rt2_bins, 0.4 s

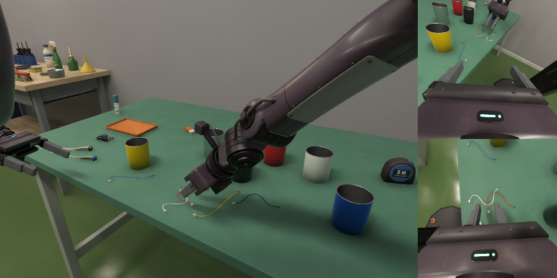R 401 -260 54, 43 53 -73, 78 -62 0, 30. L 467 107 103, -18 -91 -38, -98 14 14, 110. Camera -130 -308 421, 91 0 -41, -1 -100 -3

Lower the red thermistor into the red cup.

0 128 128 121 128 128 130 185 128 128 128 128 128 128 0
